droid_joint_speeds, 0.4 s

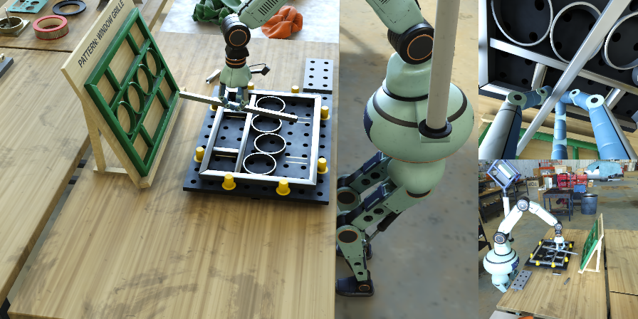R joints -16 28 99 -3 45 -60, 477 144 110, 1 0 -100, 20 98 0, 10, tips 0 -18 147, 6 8 143, -6 8 143. Torso joints 271. Base. Camera 270 1486 1098, 11 -74 -67, -99 -14 -1

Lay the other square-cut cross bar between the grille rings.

[-0.12, -0.18, 0.35, -0.03, -0.16, -0.73, 1.00, 0.000, 0.000, 0.000, 0.000, 0.000, 0.000, 0.000, 0.000, 0.000, 0.000, 0.000, 0.000, 0.000]
